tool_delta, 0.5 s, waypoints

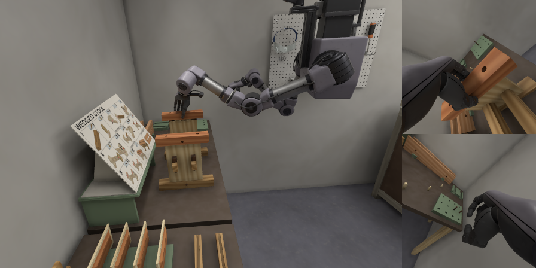R 189 385 1488, -26 94 20, -94 -29 15, 8, tips 15 30 108, 22 63 110, 5 43 74, -11 40 66, -27 38 59. L -115 359 1087, -25 97 2, 4 3 -100, 37, tips 14 -20 124, 23 -73 126, 5 -73 126, -13 -73 121, -32 -67 110. Base. Camera 1416, -2 40 91, 100 5 0

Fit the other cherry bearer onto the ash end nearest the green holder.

R500500500500500500501t500500500i500500500m500500500r500500500l500500499 L502500510500500500485t503468490i499518496m500511497r500504499l500500500 B500500500
